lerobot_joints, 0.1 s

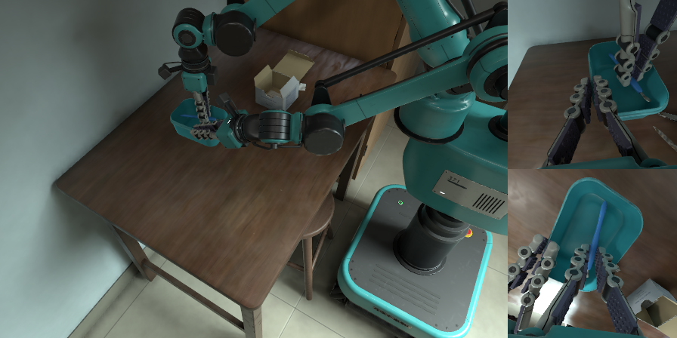R joints 62 39 126 0 89 6, 303 -701 129, 0 -1 -100, -93 -36 0, 10. L joints -62 69 122 38 39 -39, 364 -673 133, 2 -87 -50, -99 -7 9, 5. Torso joints 109. Camera 840 -187 837, -50 -34 -80, -53 85 -3
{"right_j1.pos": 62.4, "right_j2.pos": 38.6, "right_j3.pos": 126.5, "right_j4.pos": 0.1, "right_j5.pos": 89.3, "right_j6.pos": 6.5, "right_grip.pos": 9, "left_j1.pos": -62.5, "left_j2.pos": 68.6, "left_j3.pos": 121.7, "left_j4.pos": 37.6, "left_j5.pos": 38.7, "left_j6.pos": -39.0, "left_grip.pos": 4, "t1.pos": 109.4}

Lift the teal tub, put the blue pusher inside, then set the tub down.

{"right_j1.pos": 62.5, "right_j2.pos": 41.4, "right_j3.pos": 130.4, "right_j4.pos": 0.1, "right_j5.pos": 89.4, "right_j6.pos": 6.4, "right_grip.pos": 6, "left_j1.pos": -62.4, "left_j2.pos": 68.5, "left_j3.pos": 121.8, "left_j4.pos": 37.8, "left_j5.pos": 38.6, "left_j6.pos": -39.1, "left_grip.pos": 0, "t1.pos": 109.4}
